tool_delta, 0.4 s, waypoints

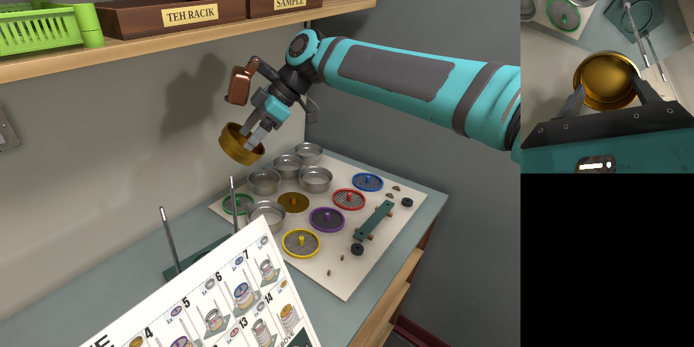R -43 315 612, -63 77 -5, 8 0 -100, 82. Base. Camera 1407, -2 56 83, 100 3 0

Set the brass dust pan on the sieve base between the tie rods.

R433552534499494499510 B500500500
